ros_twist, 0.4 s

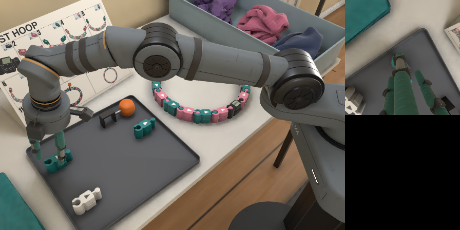R 777 -54 68, 17 -1 -98, 74 -66 14, 53. Base. Camera 493 463 766, -4 -68 -73, -100 3 3

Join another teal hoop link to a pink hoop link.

twist: {linear: {x: 0.017, y: 0.002, z: -0.088}, angular: {x: -0.02, y: 0.00, z: -0.02}}
gripper: {position: 0.053}
cmd_vel: {linear: {x: 0.000, y: 0.000}, angular: {z: 0.000}}
